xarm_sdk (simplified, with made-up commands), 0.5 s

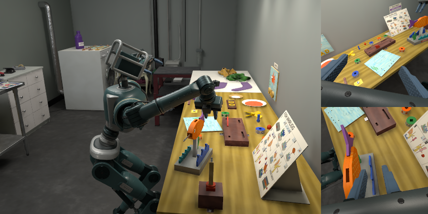R 403 -462 259, 29 49 -82, 86 -51 0, 32. L 253 327 341, 69 -67 -27, -71 -55 -44, 110. Base. Camera 27 -1614 709, 12 94 -32, 99 -14 -3
right.set_servo_cartesian([403.4, -461.6, 258.6, -179.8, -34.5, 59.2])
right.set_gripper_position(250)
left.set_servo_cartesian([252.8, 326.8, 340.7, -122.2, -59.0, -106.2])
left.set_gripper_position(850)
base.move(0.0, 0.0, 0.0)

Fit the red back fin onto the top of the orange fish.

right.set_servo_cartesian([403.8, -461.2, 258.6, -179.7, -34.5, 59.0])
base.move(11.0, 17.4, 0.9)
